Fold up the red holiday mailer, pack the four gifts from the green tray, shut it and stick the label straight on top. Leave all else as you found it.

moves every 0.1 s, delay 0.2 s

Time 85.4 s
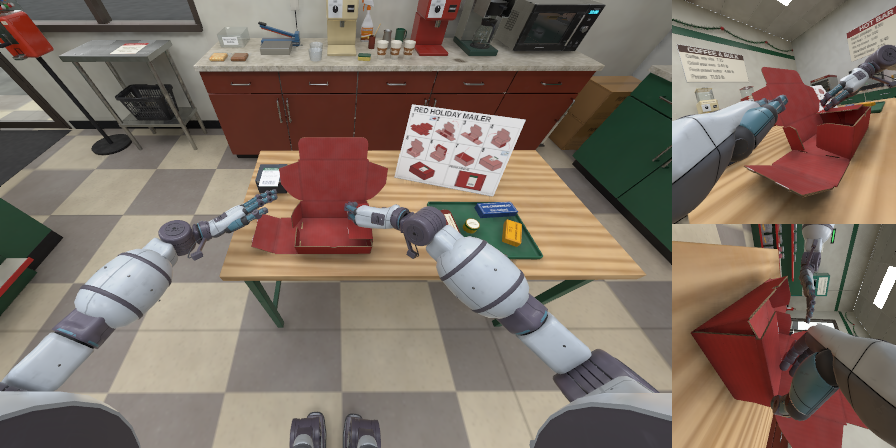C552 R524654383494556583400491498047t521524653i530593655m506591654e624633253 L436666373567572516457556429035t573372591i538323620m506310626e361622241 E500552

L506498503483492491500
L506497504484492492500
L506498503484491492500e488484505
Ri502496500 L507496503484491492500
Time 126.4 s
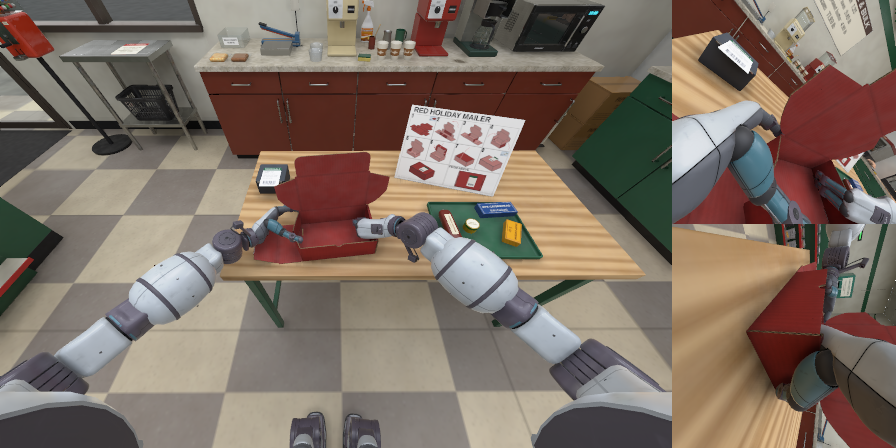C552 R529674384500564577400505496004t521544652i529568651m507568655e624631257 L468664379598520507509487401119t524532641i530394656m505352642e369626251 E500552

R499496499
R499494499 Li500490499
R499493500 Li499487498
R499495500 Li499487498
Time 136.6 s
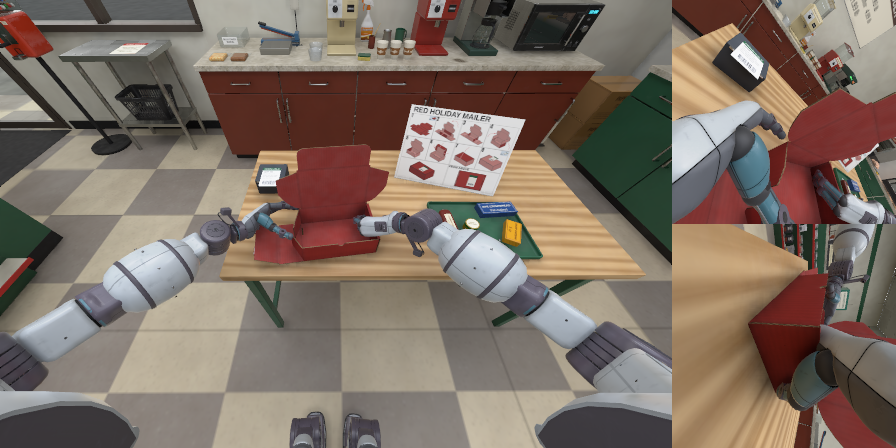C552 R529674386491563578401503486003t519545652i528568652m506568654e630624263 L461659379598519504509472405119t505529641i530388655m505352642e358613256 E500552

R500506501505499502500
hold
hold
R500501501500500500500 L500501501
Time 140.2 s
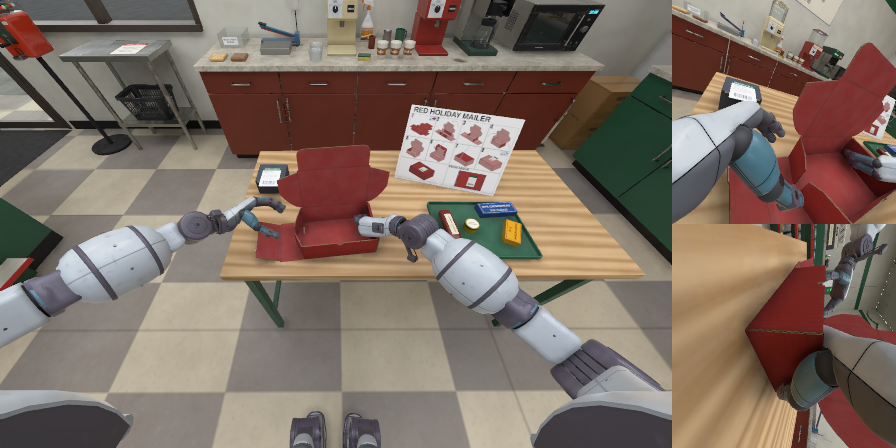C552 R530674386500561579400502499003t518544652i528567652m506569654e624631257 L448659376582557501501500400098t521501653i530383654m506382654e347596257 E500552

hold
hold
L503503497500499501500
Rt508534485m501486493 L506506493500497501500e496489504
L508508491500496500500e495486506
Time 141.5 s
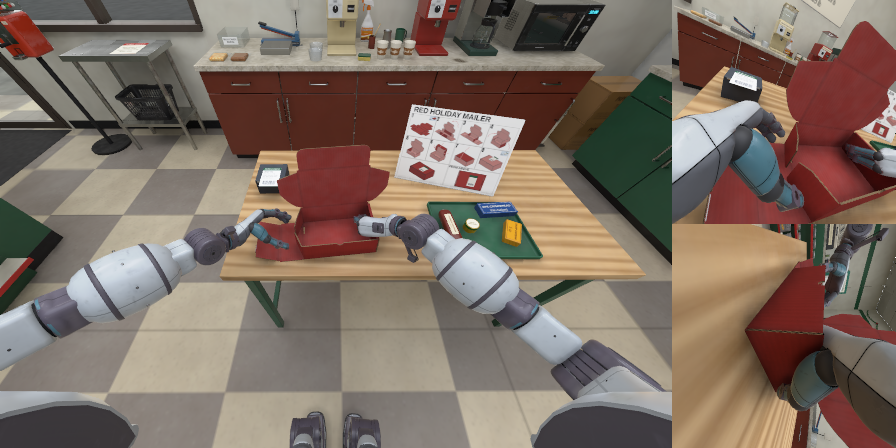C552 R530674386500561579400502499003t518544652i528567652m507569654e624631257 L456666369581557509510500401098t521501653i530383654m506382654e350605250 E500552

L516502503
L515501502
L513500502
L514500502
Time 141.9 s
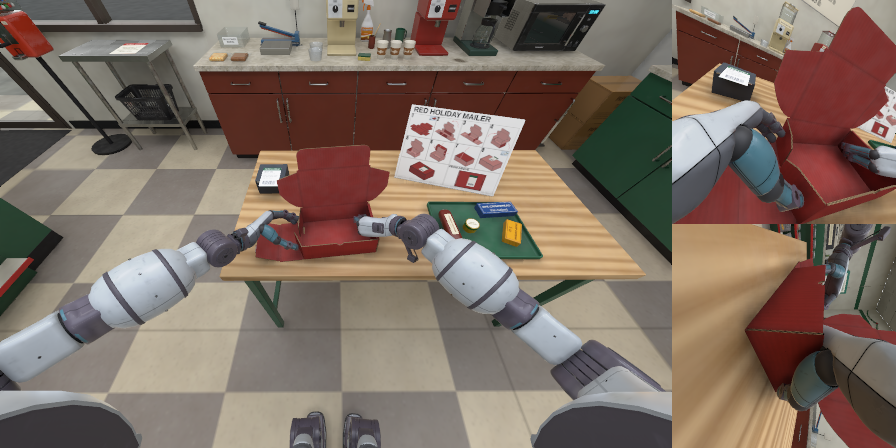C552 R530674386500561579400502499003t518544652i528567652m507569654e624631256 L463667369581557509511500401098t521501653i530383654m506382654e355612249 E500552

L514500502
L515501502e510511502
L515501502t502500501e510511501
L514500502i500499500e511512501
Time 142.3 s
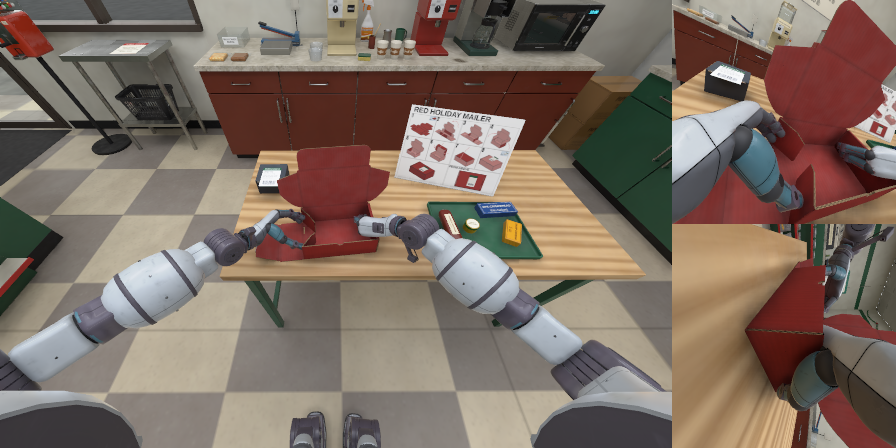C552 R530674386501561579400502499003t518544652i528567652m507569654e624631256 L468667370581557509511500401098t520501653i530383654m506383654e359616250 E500552

L515500501e511513500
L514500501e510512501
L513500502e510510501
L510500502e508508501
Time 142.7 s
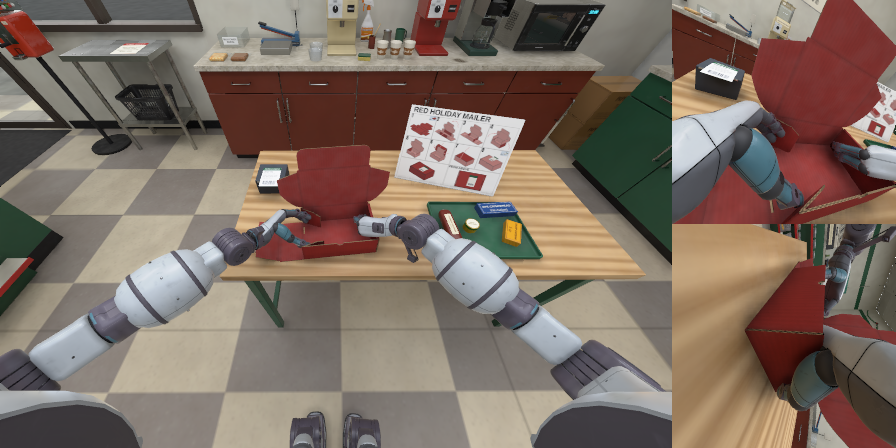C552 R530674386501561579400502499003t518544652i528567652m507569654e624631256 L474667370581557509511500401097t521500654i530383654m506383654e362621250 E500552

Le504504501
hold
Rt509534485i501485493 Lt501502499
Lm501498500
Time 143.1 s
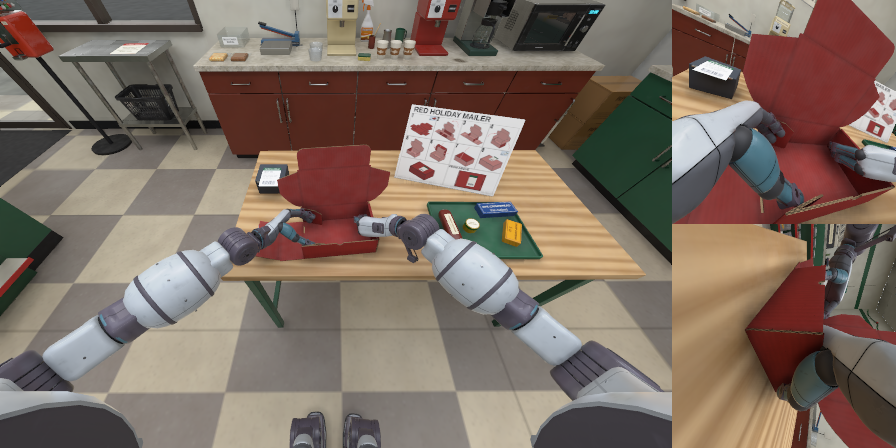C552 R530674386501561579400502500003t518544652i528567652m507569654e624632256 L476667371581558509511500401097t522500654i530382654m505384654e365623250 E500552

Lt501504499i500499500m501496500
Lt500508499i500495500m501492500
L500500502t500511499i500494500m501489500
L500500503t500511499i500495500m500489499
Lm500490499
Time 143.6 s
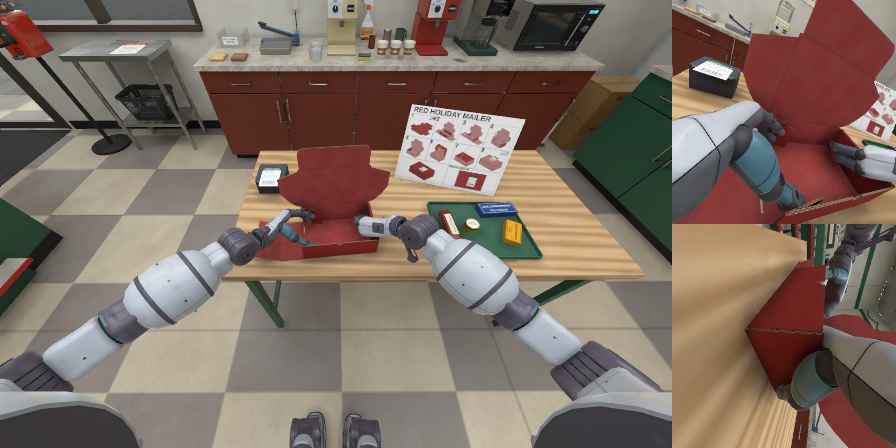C552 R530674386501561579400502500003t518544652i528567652m507569654e624632256 L476667371581557509511500401105t522505653i530378654m506380655e365623251 E500552

L499500502t500508498
Lt500508498m500490498
Lt500509498m500489498
hold
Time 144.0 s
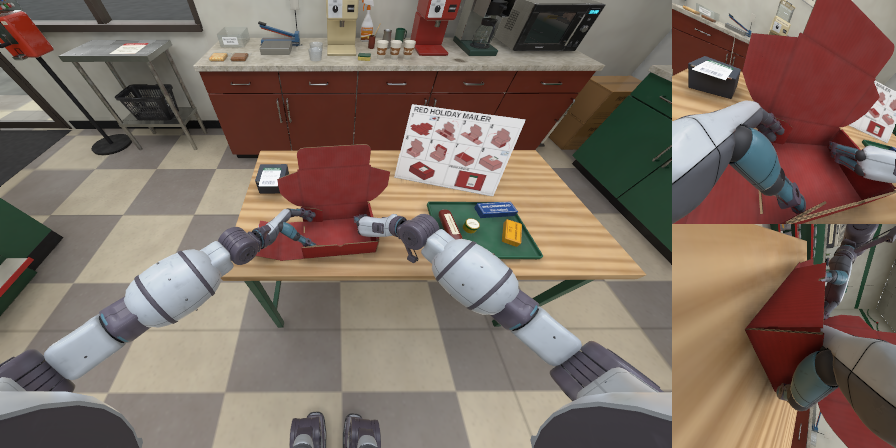C552 R530674386501561579400502500003t518544652i528567652m507569654e623632256 L476667371581557509511500401109t522507654i530376654m506378655e365623251 E500552

Lt500510497m500489498
hold
Lm499489497
Lt500511497m499488497
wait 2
Lt500503499i500503500m500499499
Lt500497499i500507500m500505500
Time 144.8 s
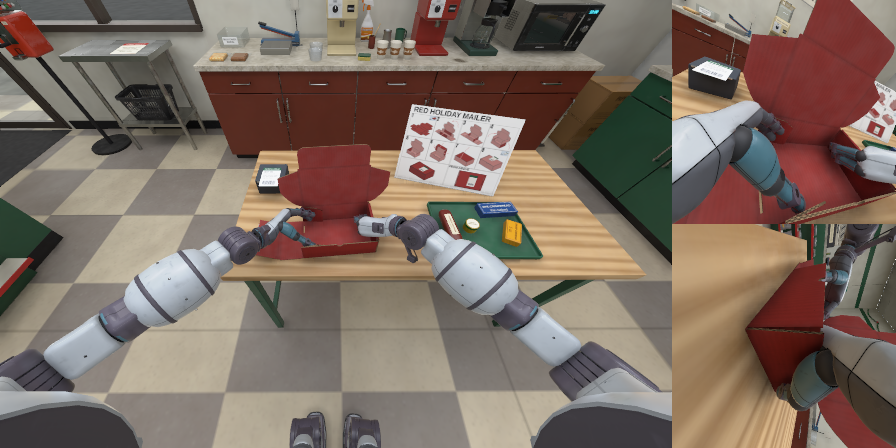C552 R530674386502561579400502501003t518544652i528567652m507569654e623632256 L476666372581557509511500401109t521506654i530376654m506377655e365623251 E500552

Lt500493499i500510500m500509500
L500501501t500490500i500510500m500512500
Rt510535485i501486494m499486493 Lt500490500i500510500m500512500
Lt500490500i500511500m500510500
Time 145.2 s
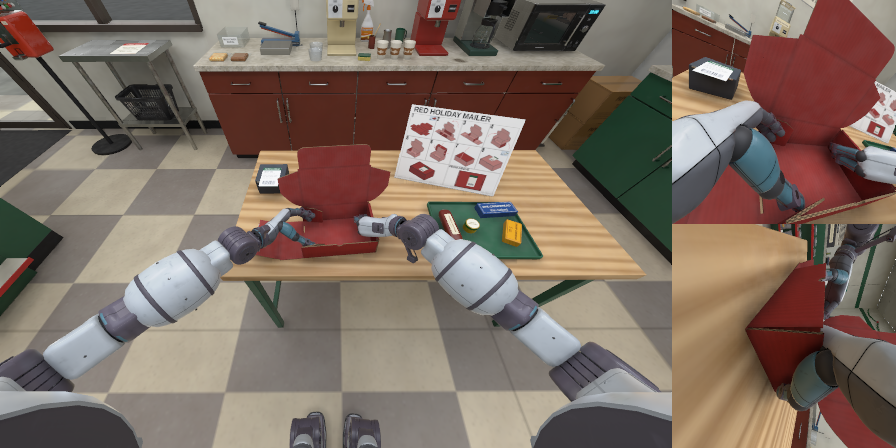C552 R530674386502561579400502501003t518544652i528567652m507569654e623632256 L476666372581557509511500401096t521501653i530384655m506384655e364623251 E500552

Lt500491500i500505500m500505500
Lt500497500i500504500m500503500
Lt500497500
Lt501492500i500508500m500504500
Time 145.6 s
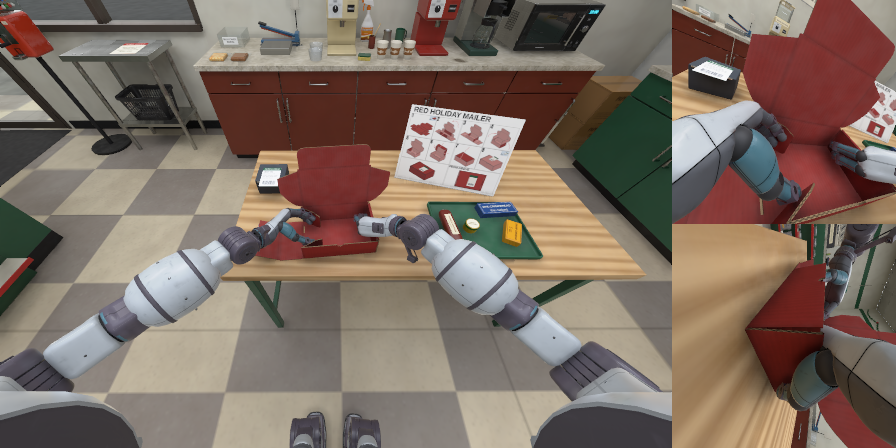C552 R530674386501561579400502500003t519544652i530567652m504568654e623632256 L476667372581557509511500401074t521489653i530395655m506395654e365622251 E500552

Lt501479498i500515499m500508499
Lt502473496i500518498m500510498
L499500500t501485498i500508499m500505499
L494500499t500501500i500497500m500499500
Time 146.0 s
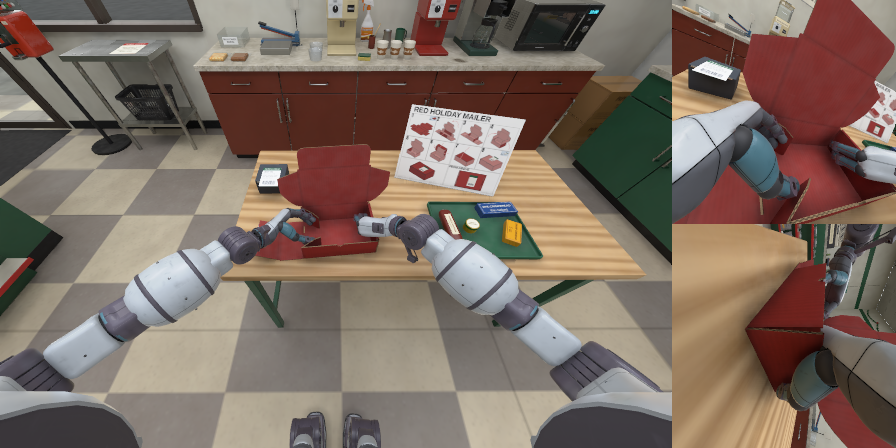C552 R530674386501561579400502500003t519544652i530567652m504568654e623632256 L476667372581557509511500401052t522476653i530406654m506401654e365622251 E500552

L489500499t499512502i500491501m500495501
L485500498t499514502i500491501m500495501
L483500498t499511501i500493501m500496501
L482500497t500508501i500495501
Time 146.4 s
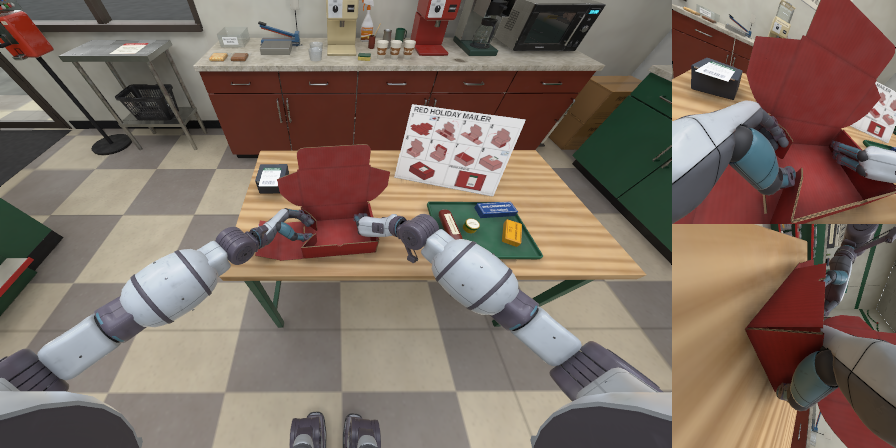C552 R530674386501561579400502500003t519544652i530567652m504568654e623632256 L473666371581557509511500401048t522472652i530406654m506402654e362620251 E500552

L481499497t500506500i500496500m500498500
L479498497t500505500
L476496498500499500500t500501500i500501500m500502500
L474495498t500504500i500498500m500499500
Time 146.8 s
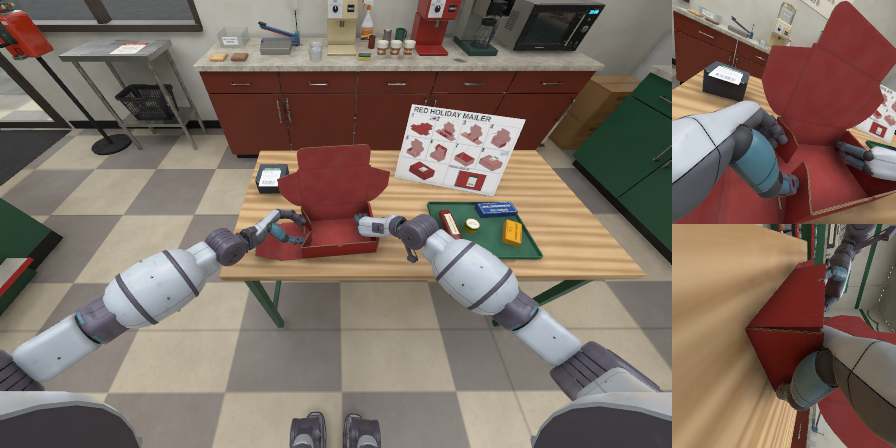C552 R530674386501561579400502500003t519544652i530567652m504569654e623632256 L466666370581557509511500401063t521482653i530400655m506398654e356613249 E500552

L477496497i500497500
Li500497500
hold
L501500501m500499500
